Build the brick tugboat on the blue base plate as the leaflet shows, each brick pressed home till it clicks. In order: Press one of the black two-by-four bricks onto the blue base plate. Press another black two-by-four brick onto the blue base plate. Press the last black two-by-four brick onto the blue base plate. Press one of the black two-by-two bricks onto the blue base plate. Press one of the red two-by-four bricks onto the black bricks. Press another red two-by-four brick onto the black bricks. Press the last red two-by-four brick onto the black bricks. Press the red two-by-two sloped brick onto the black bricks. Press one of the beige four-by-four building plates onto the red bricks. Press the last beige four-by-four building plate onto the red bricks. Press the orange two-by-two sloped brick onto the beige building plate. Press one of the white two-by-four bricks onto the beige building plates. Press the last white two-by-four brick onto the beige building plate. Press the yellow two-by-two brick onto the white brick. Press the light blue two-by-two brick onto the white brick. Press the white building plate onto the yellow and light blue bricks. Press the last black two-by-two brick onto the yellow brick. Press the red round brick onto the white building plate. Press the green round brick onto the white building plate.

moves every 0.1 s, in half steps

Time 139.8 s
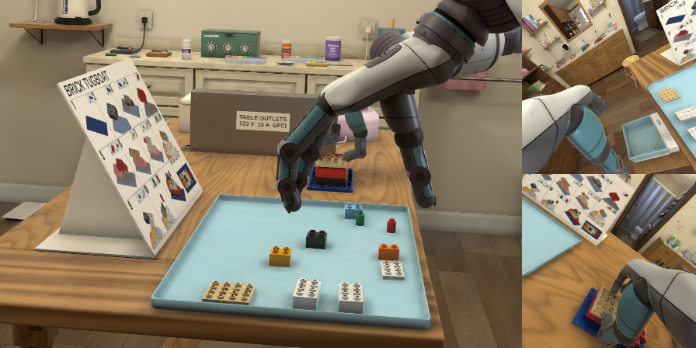C513 R543601702500600503400500509028t524525635i524592637m509555580e674528744 L529561476501600501600499508119t522514652i530370654m506370654e644534407

R500512500t501509498i501491497
R500520500t501514497i502486495
R500524500t502515496i503485495
R501532502m500501499
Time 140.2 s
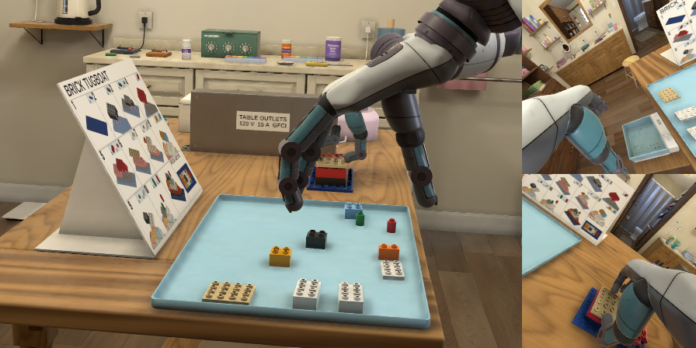C513 R543602702499600503400499509029t524524634i524592636m509555580e674529744 L530561475500600501600500508119t522514652i530370654m506370654e644534407

R501540502
R500546500t501516497i502485496
R500554500
R501558502
